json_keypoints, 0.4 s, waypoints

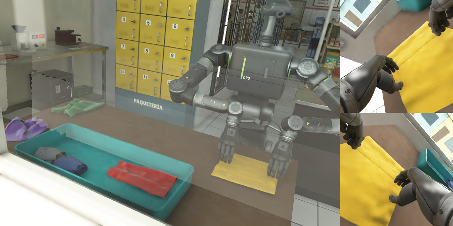R 393 13 831, 3 0 -100, 99 16 3, 38, tips 15 20 125, 21 74 125, 4 74 125, -12 74 122, -28 77 109. L 385 202 829, 3 -1 -100, -100 7 -3, 39, tips 15 -20 124, 21 -74 125, 4 -74 125, -13 -75 122, -27 -77 109. Base. Camera 1489 221 1463, -83 -40 -38, -46 88 9
{"right": {"points": [389.8, 12.3, 950.7, 364.6, 7.8, 829.9, 422.2, 17.3, 831.6], "thumb": [15.2, 20.3, 124.6], "index": [21.0, 73.6, 125.2], "middle": [3.9, 73.9, 125.2], "ring": [-12.2, 74.5, 122.0], "little": [-27.6, 76.5, 109.2]}, "left": {"points": [381.7, 202.5, 949.0, 355.7, 203.9, 828.3, 414.1, 199.7, 829.9], "thumb": [14.6, -20.4, 124.1], "index": [21.0, -73.7, 125.0], "middle": [4.0, -74.2, 125.3], "ring": [-12.8, -74.9, 121.9], "little": [-27.3, -77.1, 109.3]}, "base": [0.0, 0.0, 0.000]}

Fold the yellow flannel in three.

{"right": {"points": [390.3, 12.0, 937.5, 364.6, 7.6, 816.7, 422.7, 16.6, 818.4], "thumb": [15.4, 19.9, 124.6], "index": [21.0, 74.1, 125.5], "middle": [3.9, 73.6, 125.1], "ring": [-12.3, 74.8, 122.0], "little": [-27.6, 76.8, 109.2]}, "left": {"points": [381.2, 203.2, 935.9, 355.0, 204.3, 815.2, 413.8, 200.5, 816.8], "thumb": [14.7, -20.0, 124.2], "index": [20.9, -73.7, 124.9], "middle": [4.0, -74.1, 125.1], "ring": [-12.8, -74.7, 121.9], "little": [-27.2, -77.4, 109.3]}, "base": [0.0, 0.2, 0.000]}
